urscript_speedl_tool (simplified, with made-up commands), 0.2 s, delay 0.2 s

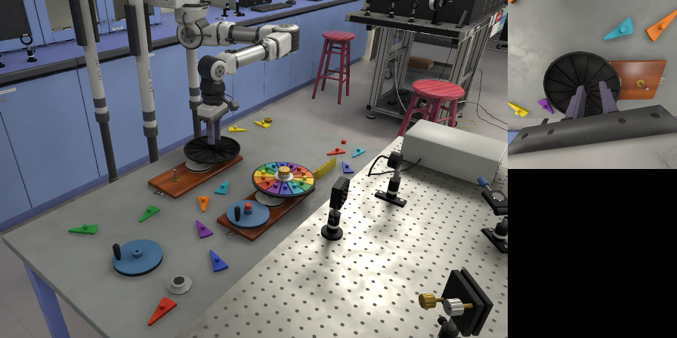R -113 572 1128, 0 100 0, -45 0 -89, 26. Base. Camera 693, 1 52 85, 100 -2 0

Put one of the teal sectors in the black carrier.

speedl(in_tool([0.141, 0.165, 0.092, 0.01, 0.00, -0.18]), a=5)
rq_move(194)
set_base([0.000, 0.000, 0.00])
